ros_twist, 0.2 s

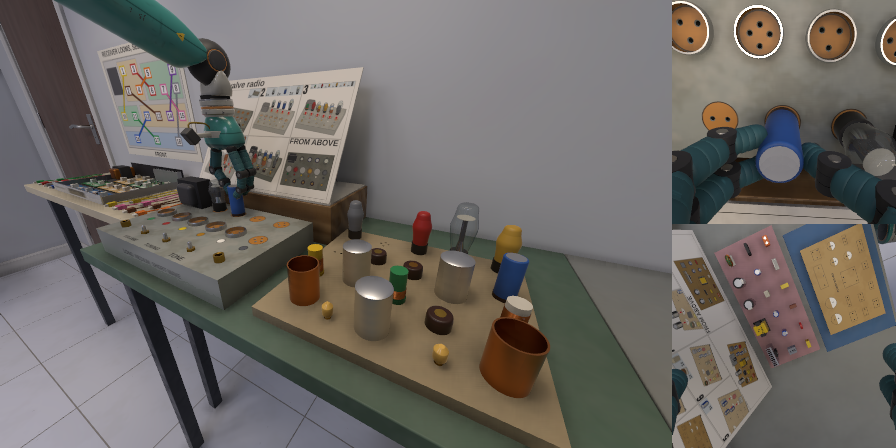R 296 -366 333, 0 1 -100, 0 100 1, 126, tips 0 -75 146, 12 74 147, -12 74 147. L 350 612 96, 4 0 -100, -34 94 -1, 18, tips 0 17 144, 12 -19 146, -12 -17 145. Base. Head 49 23. Camera 168 68 237, 61 69 -39, 75 -66 0

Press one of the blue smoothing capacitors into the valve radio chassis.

right_twist: {linear: {x: 0.000, y: 0.000, z: 0.000}, angular: {x: 0.00, y: 0.00, z: 0.00}}
right_gripper: {position: 0.126}
right_thumb: {thumb_x: 0.000, thumb_y: 0.000, thumb_z: 0.000}
right_index: {index_x: 0.000, index_y: 0.000, index_z: 0.000}
right_middle: {middle_x: 0.000, middle_y: 0.000, middle_z: 0.000}
left_twist: {linear: {x: -0.003, y: 0.003, z: 0.020}, angular: {x: 0.00, y: 0.00, z: 0.00}}
left_gripper: {position: 0.003}
left_thumb: {thumb_x: 0.000, thumb_y: 0.000, thumb_z: 0.000}
left_index: {index_x: 0.000, index_y: 0.000, index_z: 0.000}
left_middle: {middle_x: 0.000, middle_y: 0.000, middle_z: 0.000}
cmd_vel: {linear: {x: 0.000, y: 0.000}, angular: {z: 0.00}}
head: {pan: 0.00, tilt: 0.00}
